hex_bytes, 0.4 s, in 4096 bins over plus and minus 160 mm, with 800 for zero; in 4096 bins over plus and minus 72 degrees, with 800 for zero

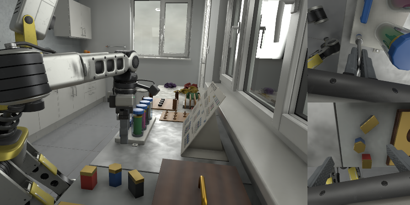R -78 238 592, 0 100 0, 7 0 -100, 110. L -141 301 917, 1 100 0, 99 -1 -16, 8. Base. Camera 420, 1 24 97, 100 -3 0

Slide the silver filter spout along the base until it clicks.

8008008008008008000008007FF8198048027FEB1B800800800
